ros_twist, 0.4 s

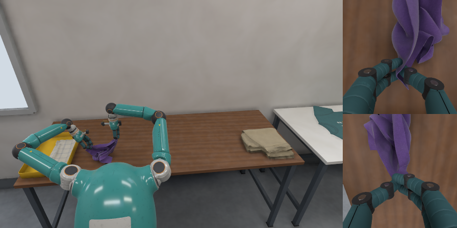R 481 50 961, 7 1 -100, 100 1 7, 0, tips 0 -7 144, 12 -5 143, -12 4 148. L 506 247 866, 2 -47 -88, -100 5 -5, 0, tips 0 4 146, 12 -4 148, -12 -4 146. Base. Camera -755 -212 1877, 85 -8 -52, -9 -100 0

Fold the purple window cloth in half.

right_twist: {linear: {x: 0.030, y: -0.056, z: 0.054}, angular: {x: 0.00, y: -0.24, z: 0.00}}
right_gripper: {position: 0.000}
right_thumb: {thumb_x: 0.000, thumb_y: 0.000, thumb_z: 0.000}
right_index: {index_x: 0.000, index_y: 0.000, index_z: 0.000}
right_middle: {middle_x: 0.000, middle_y: 0.000, middle_z: 0.000}
left_twist: {linear: {x: 0.008, y: -0.026, z: 0.133}, angular: {x: 0.21, y: -0.18, z: 0.08}}
left_gripper: {position: 0.000}
left_thumb: {thumb_x: 0.000, thumb_y: 0.000, thumb_z: 0.000}
left_index: {index_x: 0.000, index_y: 0.000, index_z: 0.000}
left_middle: {middle_x: 0.000, middle_y: 0.000, middle_z: 0.000}
cmd_vel: {linear: {x: 0.000, y: 0.000}, angular: {z: 0.000}}
